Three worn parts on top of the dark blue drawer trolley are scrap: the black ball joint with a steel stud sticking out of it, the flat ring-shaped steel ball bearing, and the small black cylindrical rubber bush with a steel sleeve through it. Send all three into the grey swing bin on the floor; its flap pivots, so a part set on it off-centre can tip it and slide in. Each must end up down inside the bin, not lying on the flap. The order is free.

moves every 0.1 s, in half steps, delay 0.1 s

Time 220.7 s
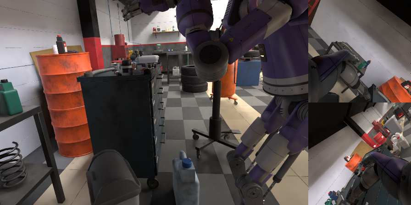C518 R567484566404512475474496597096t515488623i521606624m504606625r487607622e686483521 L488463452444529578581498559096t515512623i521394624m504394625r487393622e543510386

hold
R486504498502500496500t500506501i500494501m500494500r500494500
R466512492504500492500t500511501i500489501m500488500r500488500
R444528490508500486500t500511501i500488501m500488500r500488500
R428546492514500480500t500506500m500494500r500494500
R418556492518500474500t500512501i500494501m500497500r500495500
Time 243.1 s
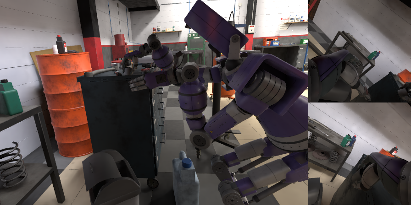C518 R462532514468595503408468521033t517522624i522568625m503571626r487563622e539546540 L488533452444529578580498559096t515512623i521394624m504394625r487393622e551593430

R498602462496488502500e532568508
R494606466496490502500
R492602466494490502500
R490606466494490500500
R488602468496494500500t500539485m502483494r501497499
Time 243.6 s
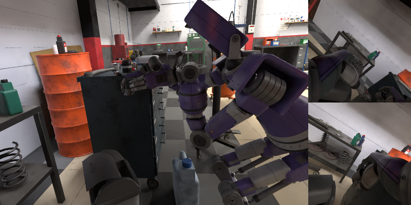C518 R460560503466594495407466513033t517522624i522568625m503571626r487563622e547565540 L488533452444529578580498559096t515512623i521394624m504394625r487393622e551593430

R486602466496496498500
R484604462496496498500
R484604462e514542476
R484602460498500500500e512540472
R484596458498502500500r501496499e506538464
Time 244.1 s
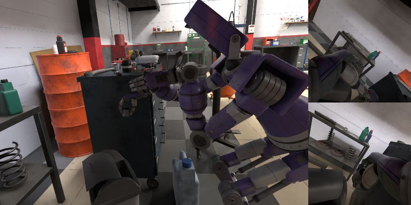C518 R456588493467594491406468511033t516521624i523567625m503572626r487563622e552579535 L488533452444529578580498559096t515512623i521394624m504394625r487393622e551593430

R484598452498502498500
R484600450500504498500
R484598450500506500500
R486596452500508500500
R488598456502508500500e500526442
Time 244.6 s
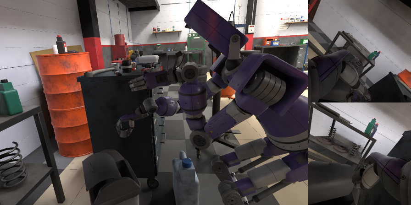C518 R452614480468594491406469515033t516521624i523567625m504571626r488563622e553589523 L488533452444529577580498559096t515512623i521394624m504394625r487393622e551593430

R490600462502508500500e500522444
R490600468502508500500e500520442
R494598474502506500500e500516446
R496588482502504500500e498510454
R498574490500504500500
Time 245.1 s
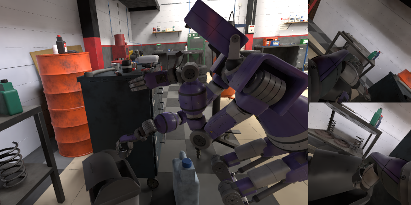C518 R450641471468595495407470520033t516521624i523567625m504571626r488563622e554595507 L487533452444529577580498559096t515512623i521394624m504394625r487393622e551593430

R498564496
R498548500500502500500
R500538500
R500518498
R500506500
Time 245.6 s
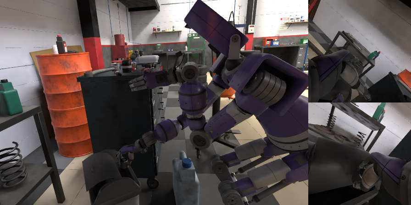C518 R449656470468595495407470522033t516521624i523567625m504571626r488563622e553596499 L488533452444529578580498559096t515512623i521394624m504394625r487393622e551593430

hold
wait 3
Rt499521495i498489497m501491498r500498499
Rt501500500i500499500m500499500r500499500
Rt500499500i500501500m500501500r500501500
R500498500t500499500i500502500m500502500r500502500
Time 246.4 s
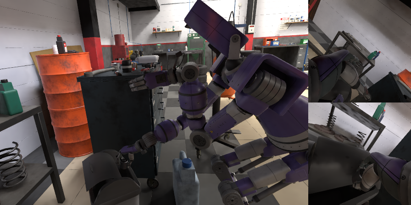C518 R449656470468595495407470522035t516520625i522568625m504572626r487563622e553596498 L488533452444528578580498559096t515512623i521394624m504394625r487393622e551593430

Rt500499500i500503500m500503500r500503500
Rt500496499i500505500m500504499r500507500
Rt499495499i499508500m500507499r500511500
Rt499497499m500504499r500511500
Rt499500500m500501500
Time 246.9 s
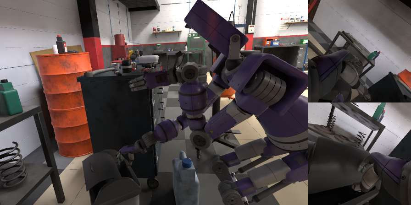C518 R449656470468595495407470522042t516517624i523572625m504575626r487569622e553596498 L488533452444528578580498559096t515512623i521394624m504394625r487393622e551593430

hold
hold
R500498500
hold
R500498500
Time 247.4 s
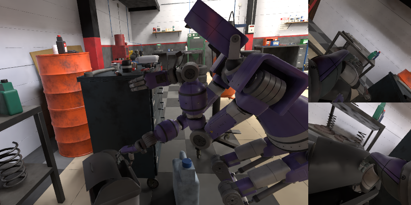C518 R449656470468595495407470522047t515516624i521577625m504577625r487578622e553596498 L488533452444529578580498559096t515512623i521394624m504394625r487393622e551593430

hold
hold
hold
hold
hold
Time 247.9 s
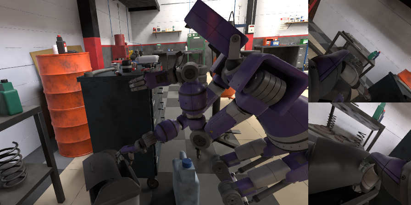C518 R449655470468595495407470522047t515516624i521577625m504577625r487578622e553596498 L488533452444528578580498559096t515512623i521394624m504394625r487393622e551593430

hold
hold
hold
R500476502
R500450502
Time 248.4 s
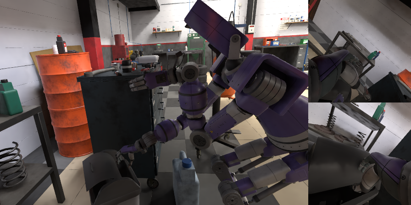C518 R449655470468595495407470522047t515516624i521577625m504577625r487578622e553596498 L488533452444528578580498559096t515512623i521394624m504394625r487393622e551593430

R504424506500498500500e504498542
R506408510500494500500t500498500i500503500m500503500r500503500e504494554
R510400516500492502500t500492500i500508500m500508500r500509500e504488558
R512392522500490502500t500487500i500514500m500514500r500514500
R516392526502484500500t500483500i500517500m500517500r500517500
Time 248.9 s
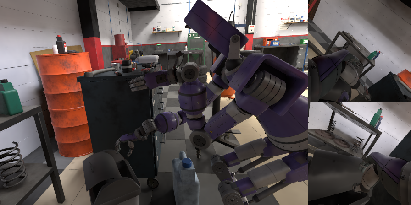C518 R450635472468594494407469519052t515514624i521580625m504580625r487581622e554595509 L488533452444528578580498559096t515512623i521394624m504394625r487393622e551593430

R516396530504478500500t500485500i499514500m501515500r500514500
R518396534506474500500
R520394536508474500500e494452576
R522398534508476500500i500501500m500501500e492446570
R522398534510476500500
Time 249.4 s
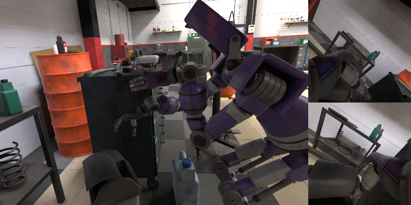C518 R455607480468594492405468499090t515494624i521599625m504599625r487599622e554586528 L488533452444528578581498559096t515512623i521394624m504394625r487393622e551593430

R522394534510478500500
R522396530510482498500
R522396530512486498500
R522394530512486498500
R522396530512488496500
